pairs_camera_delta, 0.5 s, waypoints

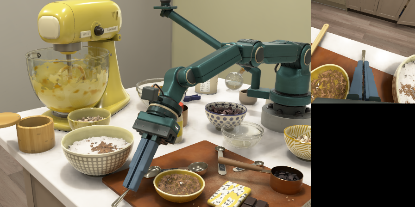R -44 149 657, -39 86 -32, -83 -18 53, 3. Camera 1141, 0 -95 -31

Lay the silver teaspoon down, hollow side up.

position x=+0 y=+11 z=+3 rotation rx=-0.1 ry=+0.0 rz=+0.0 grip=-3
